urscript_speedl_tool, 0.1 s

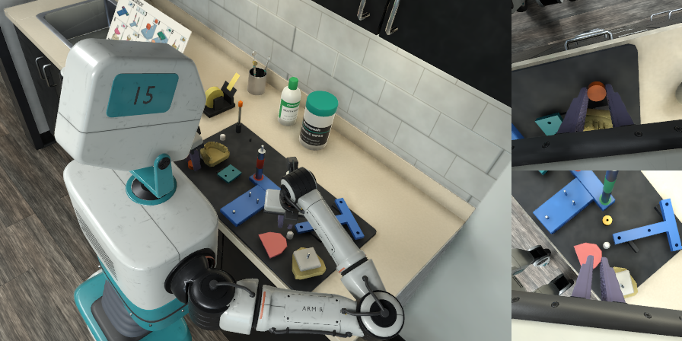R 161 934 697, 3 95 31, 100 -1 -9, 14. L -117 1048 1009, 14 98 11, -62 0 78, 34. Base. Camera 1073, 6 73 69, 100 -9 0

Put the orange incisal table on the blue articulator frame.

speedl(in_tool([0.000, 0.000, 0.000, 0.00, 0.00, 0.00]), a=5) # right
rq_move(228) # right
speedl(in_tool([-0.014, 0.000, -0.079, 0.00, 0.00, 0.00]), a=5) # left
rq_move(198) # left
set_base([0.000, 0.000, 0.00])
